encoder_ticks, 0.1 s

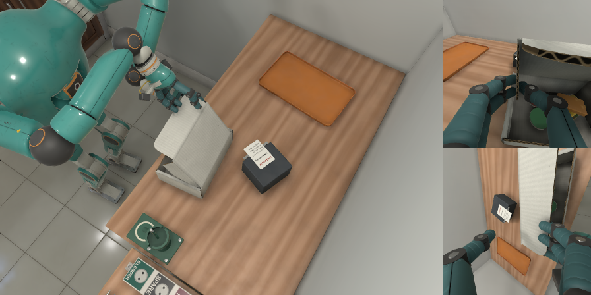R joints 133 39 -69 92 -106 97 82, 575 25 1068, 58 -2 -81, -81 3 -58, 70, tips 0 -44 145, 12 43 146, -12 43 146. L joints 145 49 -123 127 -149 78 42, 589 86 943, 92 2 -40, 3 -100 2, 0, tips 0 9 145, 12 -7 146, -12 -7 146. Torso joints 375. Base. Camera 889 -422 1904, -18 39 -90, 92 40 -1
3566,2494,1263,3099,845,3155,2984,70,0,-44,145,12,43,146,-12,43,146,3695,2603,653,3497,349,2941,2531,0,0,9,145,12,-7,146,-12,-7,146,375,0,0,2048

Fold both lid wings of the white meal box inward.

3561,2495,1261,3103,841,3151,2986,71,0,-44,145,12,43,146,-12,43,146,3695,2601,653,3493,351,2939,2529,0,0,0,141,12,2,142,-12,0,144,374,0,0,2048
